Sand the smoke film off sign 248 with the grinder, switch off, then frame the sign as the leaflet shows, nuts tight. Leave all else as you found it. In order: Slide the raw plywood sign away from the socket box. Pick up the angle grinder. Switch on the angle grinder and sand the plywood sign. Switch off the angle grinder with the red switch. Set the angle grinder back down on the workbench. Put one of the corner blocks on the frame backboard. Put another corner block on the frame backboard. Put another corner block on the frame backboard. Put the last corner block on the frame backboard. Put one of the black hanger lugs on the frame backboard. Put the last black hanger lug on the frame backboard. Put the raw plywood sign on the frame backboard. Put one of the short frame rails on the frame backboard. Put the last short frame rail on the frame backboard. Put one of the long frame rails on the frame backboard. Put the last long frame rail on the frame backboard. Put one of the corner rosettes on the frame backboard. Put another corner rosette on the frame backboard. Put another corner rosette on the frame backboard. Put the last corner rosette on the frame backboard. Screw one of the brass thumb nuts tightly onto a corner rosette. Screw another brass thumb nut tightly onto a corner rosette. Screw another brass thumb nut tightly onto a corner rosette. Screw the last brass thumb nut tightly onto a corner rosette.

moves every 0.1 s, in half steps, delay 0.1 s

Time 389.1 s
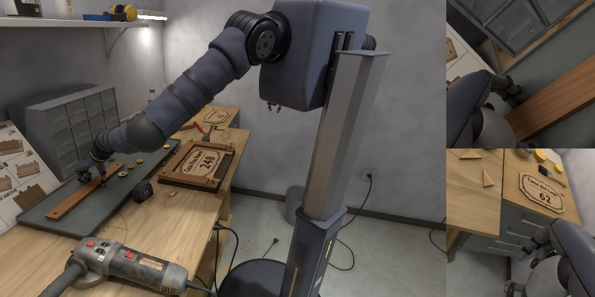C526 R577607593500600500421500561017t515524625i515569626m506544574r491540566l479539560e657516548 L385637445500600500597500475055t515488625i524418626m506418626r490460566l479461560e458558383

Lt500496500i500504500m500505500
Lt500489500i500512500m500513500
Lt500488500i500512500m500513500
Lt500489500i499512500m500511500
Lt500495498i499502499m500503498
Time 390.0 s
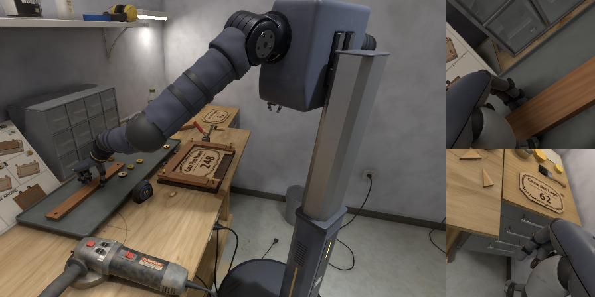C526 R577607593500600500421500561017t515524625i515569626m506544574r491540566l479539560e657516548 L385638445500600500597500476038t515481624i524428625m506428625r490460564l479461558e458558383

Lt502471492m499515495r500500497l501499497
Lr500500497
Lr500500497l500500498
Lr500500497l500500498
hold
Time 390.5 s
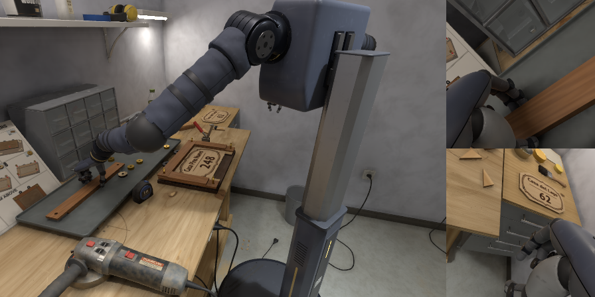C526 R577607593500600500421500561017t515524625i515569626m506544574r491540566l479539560e657516548 L385637445500600500597500476038t515481624i523428625m506428625r490460560l479460555e458558383

L500494500r500499498l500499498
L500490500
L500482500
L500476500r499499499l500499499
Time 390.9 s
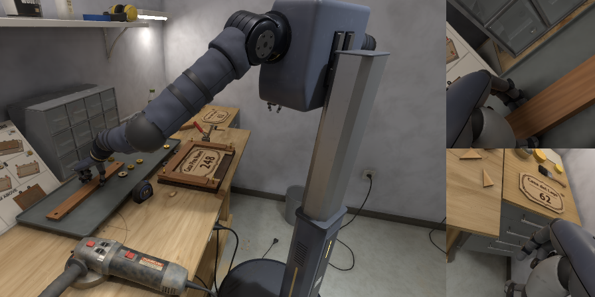C526 R577607593500600500421500561017t515524625i515569626m506544574r491540566l479539560e657516548 L385637445500600500597500476038t515481624i523428626m506428625r490460558l479459552e458558382

L500462500
L500446500
L500422500i499514496r500499499e482454473
L502404501
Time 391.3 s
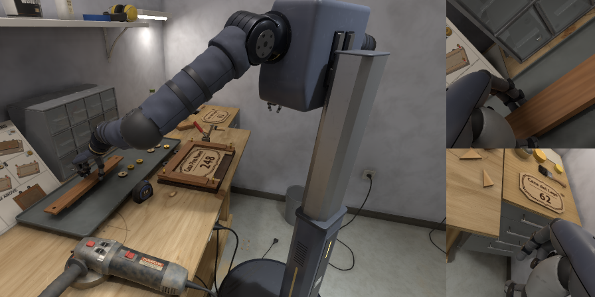C526 R577607593500600500421500561017t515524625i515569626m506544574r491540566l479539560e657516548 L385628445500600500597500476038t515481624i523428626m506428625r490459557l478458551e457554379

L509404503
L522418510
L547444523
L572468536
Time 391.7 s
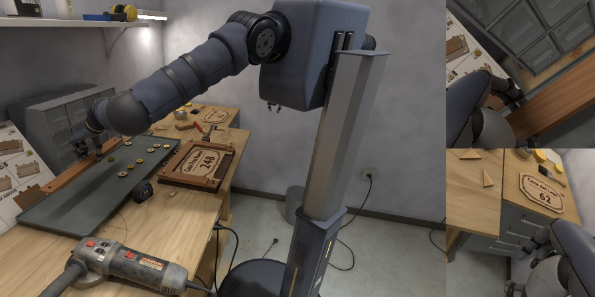C526 R577607593500600500421500561017t515524625i515569626m506544574r491540566l479539560e657516548 L387609446499600500597501476038t515481624i524428625m506428625r490458556l478458551e453543372

L587484543
L592492547
L593494548
L594494546e508532520
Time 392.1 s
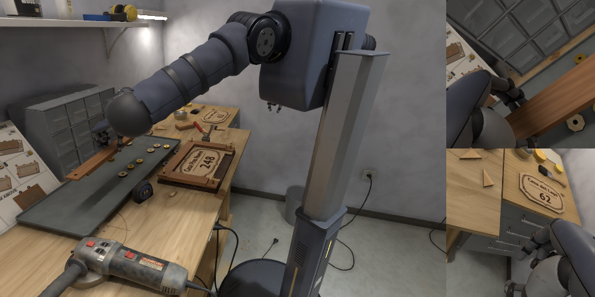C526 R577607593500600500421500561017t515524625i515569626m506544574r491540566l479539560e657516548 L408604456499600500597501476038t515481624i524428625m506428625r490458556l478458551e455546373

L594494546e508536526
L593494548
L593496548
L593498548
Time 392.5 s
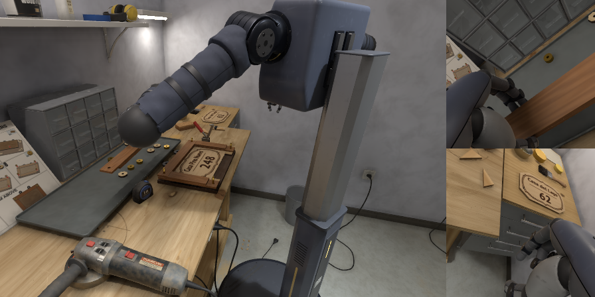C526 R577607593500600500421500561017t515524625i515569626m506544574r491540566l479539560e657516548 L426603465499600500597501476038t515481624i524428625m506428625r490458556l478458551e457553378

L596498546
L596500546
L594502546e527548562
L594502546e528544565
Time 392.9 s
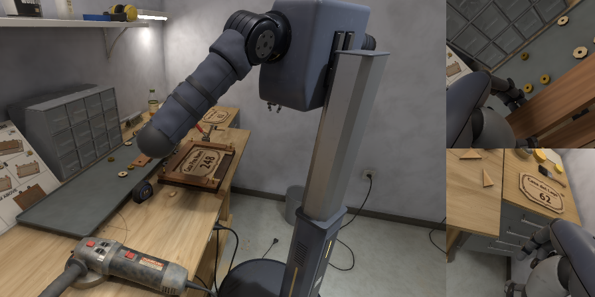C526 R577607593500600500421500561017t515524625i515569626m506544574r491540566l479539560e657516548 L447602475500600500597500476038t515481624i524428625m506428625r490458556l478458551e463566389

L593504548e535546569
L593506548e541544571
L594506546e545538571
L594504546e549534572
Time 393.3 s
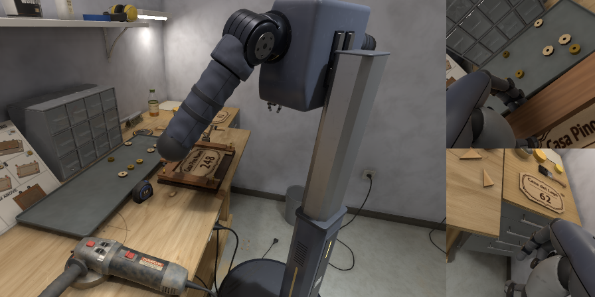C526 R577607593500600500421500561017t515524625i515569626m506544574r491540566l479539560e657516548 L468603486500600500597500476038t515481624i524428625m506428625r490458556l478458551e471576404

L594504546e567536568
L592506545e603544557
L588514544e605536545
L578524538e577520535
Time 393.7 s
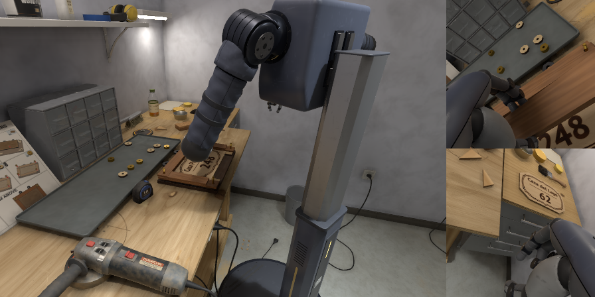C526 R577607593500600500421500561017t515524625i515569626m506544574r491540566l479539560e657516548 L489605496500600500597500476038t515481624i524428625m506428625r490458556l478458551e487584419

L551550524e544510509
L522576510e522508486
L506574502e509504480
L499556497e503502484
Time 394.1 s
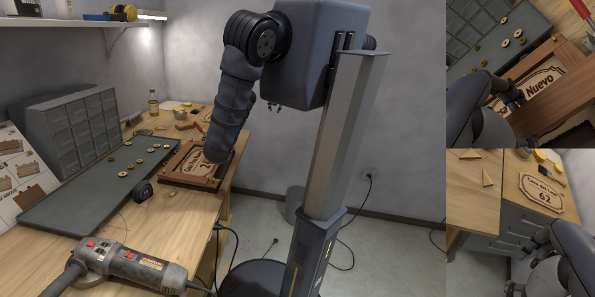C526 R577607593500600500421500561017t515524625i515569626m506544574r491540566l479539560e657516548 L501615502500600499597500476038t515481624i524428625m506428625r490458556l478458551e499588422

L499528497
L501508498
hold
hold
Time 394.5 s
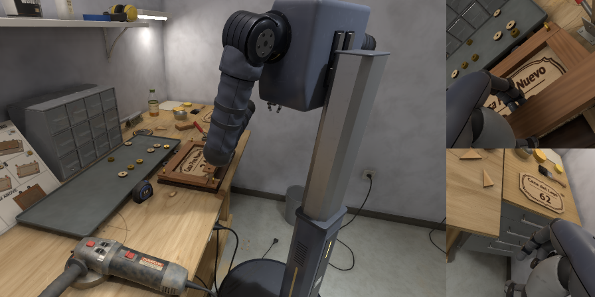C526 R577607593500600500421500561017t515524625i515569626m506544574r491540566l479539560e657516548 L501623502500600500597500476038t515481624i524428625m506428625r490458556l478458551e500588420

L508502484496500501500
L518504468491500501500
L520506467490500503500
L517508474490498503500
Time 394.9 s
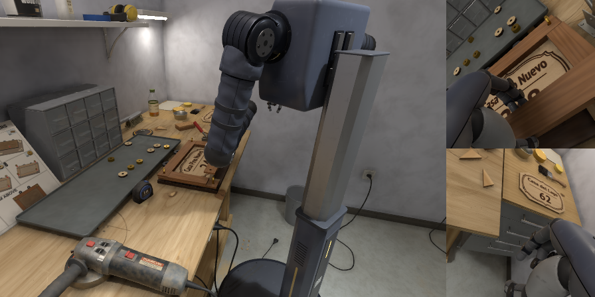C526 R577607593500600500421500561017t515524625i515569626m506544574r491540566l479539560e657516548 L503624499499600497597500476038t515481624i524428625m506428625r490458556l478458551e501588419

L512514485
L505518493
L499512496
hold
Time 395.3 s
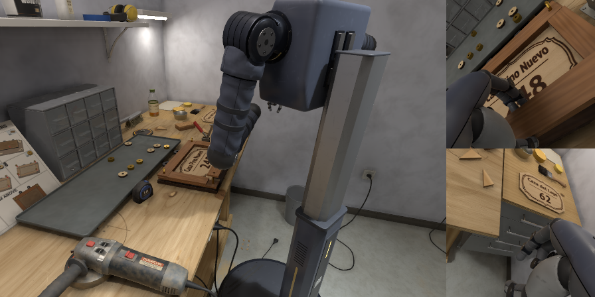C526 R577607593500600500421500561017t515524625i515569626m506544574r491540566l479539560e657516548 L506627495498600492597500477038t515481624i524428625m506428625r490458556l478458551e503589417

hold
hold
L502502501500502500500
L502504501
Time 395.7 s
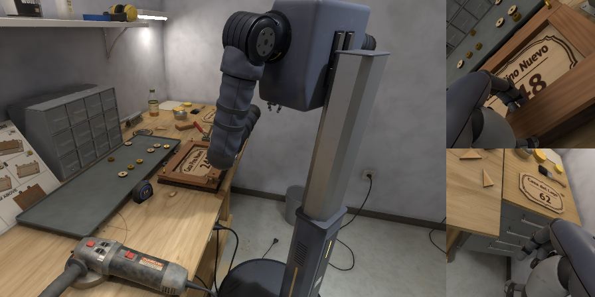C526 R577607593500600500421500561017t515524625i515569626m506544574r491540566l479539560e657516548 L506627494498600492597500477038t515481624i524428625m506428625r490458556l478458551e503589417

L500506500
L497506501
L498502499
L499500497
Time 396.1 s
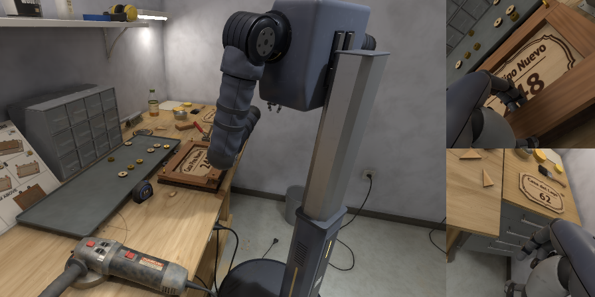C526 R577607593500600500421500561017t515524625i515569626m506544574r491540566l479539560e657516548 L506629495498600492597500476038t515481624i524428625m506428625r490458556l478458551e503589416

L501500498
L503500499
hold
L502502501
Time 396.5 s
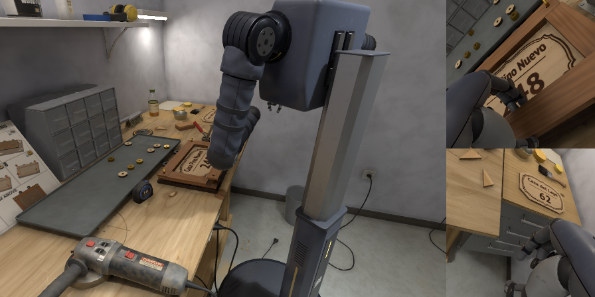C526 R577607593500600500421500561017t515524625i515569626m506544574r491540566l479539560e657516548 L506629494498600493597500476038t515481624i524428625m506428625r490458556l478458551e503589416

hold
L501500503
L499500502
L497502501
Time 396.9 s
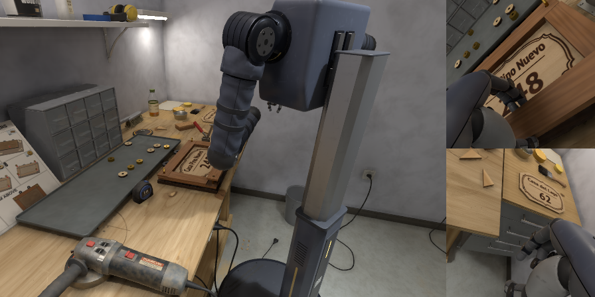C526 R577607593500600500421500561017t515524625i515569626m506544574r491540566l479539560e657516548 L506629495498600493597500476038t515481624i524428625m506428625r490458556l478458551e503589416

L496502499
hold
L501504498
L503508499
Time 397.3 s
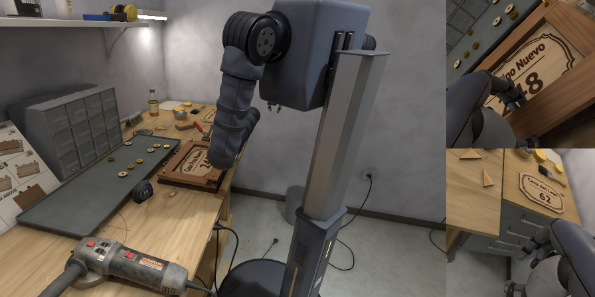C526 R577607593500600500421500561017t515524625i515569626m506544574r491540566l479539560e657516548 L506630495498600493597500476038t515481624i524428625m506428625r490458556l478458551e503589416

hold
hold
hold
L501508498
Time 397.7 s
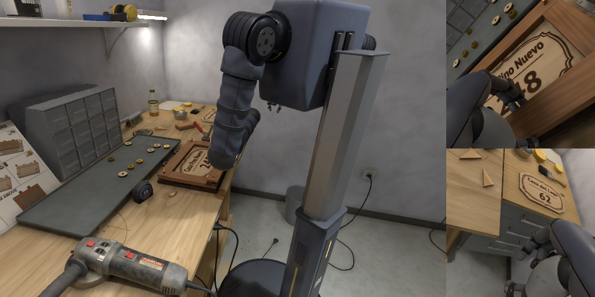C526 R577607593500600500421500561017t515524625i515569626m506544574r491540566l479539560e657516548 L506631495498600493597500476038t515481624i524428625m506428625r490458556l478458551e503589416

L503518499e496500501
L503518499
L502514501
L503512499
